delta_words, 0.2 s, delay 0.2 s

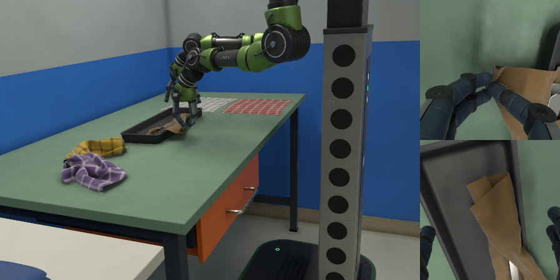R -134 311 1672, 0 100 0, 90 0 -44, 126, tips 0 -75 146, 12 74 147, -12 75 146. L -103 351 1391, 0 100 0, -93 0 37, 0, tips 0 6 145, 12 -6 147, -12 -5 147. Base. Camera 1204, -1 28 96, 100 5 0

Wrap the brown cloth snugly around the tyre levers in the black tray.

R right 0t500501501i500500500m500500500 L right 4 down 9 near 2 tipaway 0 open 1t500484493i500515494m500513494
